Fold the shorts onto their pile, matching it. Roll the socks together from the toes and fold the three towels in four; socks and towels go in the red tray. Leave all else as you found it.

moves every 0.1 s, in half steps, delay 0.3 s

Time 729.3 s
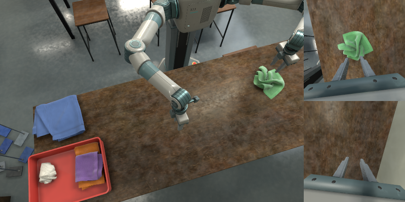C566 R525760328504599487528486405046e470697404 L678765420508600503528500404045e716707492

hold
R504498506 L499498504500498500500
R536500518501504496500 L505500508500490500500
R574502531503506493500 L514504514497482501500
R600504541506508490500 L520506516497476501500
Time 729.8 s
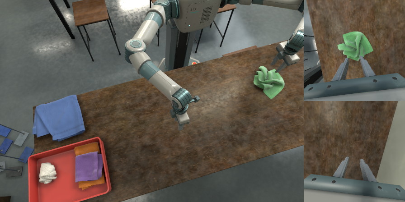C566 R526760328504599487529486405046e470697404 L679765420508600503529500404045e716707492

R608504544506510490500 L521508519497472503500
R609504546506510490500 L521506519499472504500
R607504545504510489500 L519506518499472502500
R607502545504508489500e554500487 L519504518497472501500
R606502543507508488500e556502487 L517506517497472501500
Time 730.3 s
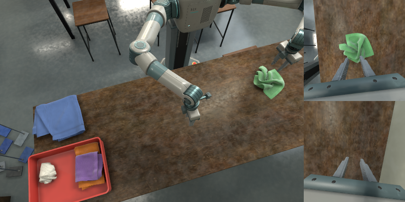C566 R543761335509599490522488403046e475697403 L682767423507600503543499410045e718708495

R606504543507508488500e558502488 L519506518497474501500
R606504543507510488500 L519506518499474502500
R605504545504510489500 L519506518499472502500
R605504545504510489500 L517506517497472503500
R606504543504508489500 L517504517497472501500
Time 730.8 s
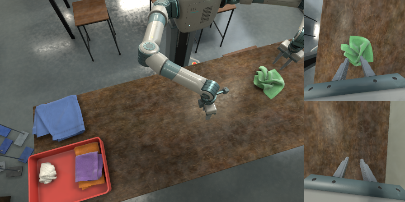C566 R568762345516598493515491401046e486696400 L687769426505600502562499421045e720710501

R606502543507508488500 L517504517497474501500
R606502543507510488500 L517506517499474502500
R604504542507510488500 L517506517497474501500
R605504545504510489500e571506500 L517506517497472501500
R605502545504508489500e572506502 L517504517497472501500
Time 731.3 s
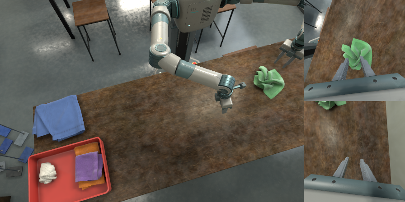C566 R592763354524597496507494400046e499698398 L691770430502600502577499436045e722711507

R603502544504508489500e571508504 L517504517499472504500
R602504541504510489497 L517506517499472504500
R594512539502510488500 L514510514499472502500
R584520537502508490500 L509514510498472499500
R577528534499508491500 L506516507499472497500
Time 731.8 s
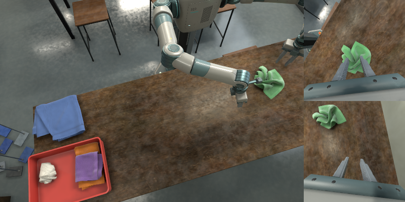C566 R617765364532595498499499400046e515699398 L696772434500600500589500455045e724713513

R575530533499508491500 L504516506500472500500
R575530533497510490500 L504516506500470500500
R575530533497508490500 L506518507500470500500
R576530536498508493500 L505518508500470500500e500500504
R574530535498508493500 L505516508500470500500
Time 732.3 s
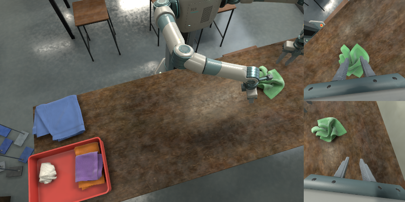C566 R636770372538593497492500400043e528702400 L698776435500600500597500475045e725715516

R577528534498508493500 L504516506500470500500
R575528533497510490500e563518520 L504516506500472500500
R575530533499508491500 L506518507500472500500
R575530533499508491500 L505518508500472500497
R575530533499508491500 L505518508500470500500
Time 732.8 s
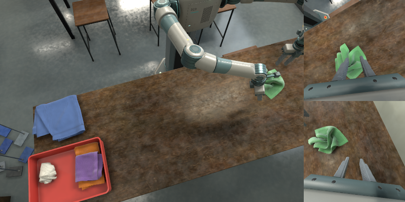C566 R654778379542590493486499401043e541707403 L700780437500600500600500499045e725716518

R575528533497510492500 L504516506498470499500
R574528535497510492500 L506516507499470497500
R574528535497508492500 L506516507501472498500
R575528533499508491500 L505518508500472500500
R569528531499508491500 L504516506500472500500
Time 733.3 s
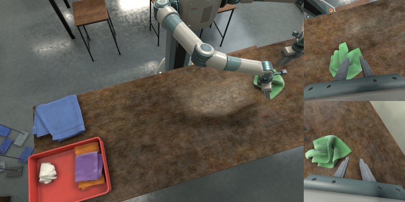C566 R672785386547588489478500402043e555711408 L702785438500600500598500522042e726717520

R547518522 L502510505500480500500
R521506512
hold
hold
hold
